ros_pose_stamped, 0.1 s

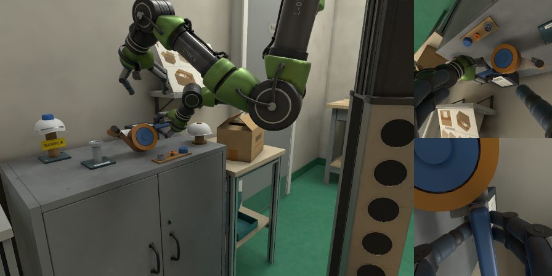R 628 -143 221, 90 -32 -30, 28 -12 95, 15, tips 0 -18 144, 12 13 146, -12 14 146. L 523 88 389, 16 -62 -76, 94 34 -8, 84, tips 0 51 146, 12 -50 147, -12 -50 146. Base. Camera 96 760 436, 32 -91 -25, -94 -33 -1
right_pose: {position: {x: 0.6283, y: -0.1430, z: 0.2212}, orientation: {x: 0.663, y: 0.459, z: 0.345, w: 0.481}}
right_gripper: {position: 0.0154}
right_thumb: {thumb_x: 0.0000, thumb_y: -0.0185, thumb_z: 0.1442}
right_index: {index_x: 0.0115, index_y: 0.0135, index_z: 0.1464}
right_middle: {middle_x: -0.0115, middle_y: 0.0145, middle_z: 0.1462}
left_pose: {position: {x: 0.5234, y: 0.0883, z: 0.3885}, orientation: {x: 0.528, y: 0.777, z: -0.226, w: 0.260}}
left_gripper: {position: 0.0837}
left_thumb: {thumb_x: 0.0000, thumb_y: 0.0509, thumb_z: 0.1458}
left_index: {index_x: 0.0115, index_y: -0.0499, index_z: 0.1467}
left_middle: {middle_x: -0.0115, middle_y: -0.0500, middle_z: 0.1465}
base: {forward: 0.0000, left: 0.0000, turn_left: 0.000}

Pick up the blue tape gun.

right_pose: {position: {x: 0.6094, y: -0.1338, z: 0.2578}, orientation: {x: 0.608, y: 0.428, z: 0.389, w: 0.543}}
right_gripper: {position: 0.0005}
right_thumb: {thumb_x: 0.0000, thumb_y: 0.0100, thumb_z: 0.1297}
right_index: {index_x: 0.0115, index_y: -0.0103, index_z: 0.1347}
right_middle: {middle_x: -0.0115, middle_y: -0.0084, middle_z: 0.1347}
left_pose: {position: {x: 0.5230, y: 0.0882, z: 0.3887}, orientation: {x: 0.528, y: 0.777, z: -0.226, w: 0.260}}
left_gripper: {position: 0.0840}
left_thumb: {thumb_x: 0.0000, thumb_y: 0.0503, thumb_z: 0.1457}
left_index: {index_x: 0.0115, index_y: -0.0507, index_z: 0.1466}
left_middle: {middle_x: -0.0115, middle_y: -0.0492, middle_z: 0.1461}
base: {forward: 0.0000, left: 0.0001, turn_left: 0.000}
